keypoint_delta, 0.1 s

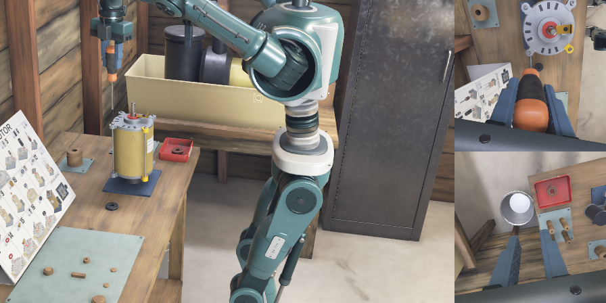R -91 536 1941, 1 100 1, -11 1 -99, 25. L -288 520 1602, 0 100 -1, 91 0 -41, 29. Base. Camera 921, 3 43 90, 100 -7 0

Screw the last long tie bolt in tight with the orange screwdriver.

R500501500 L500504499477500521524500482 B500500500
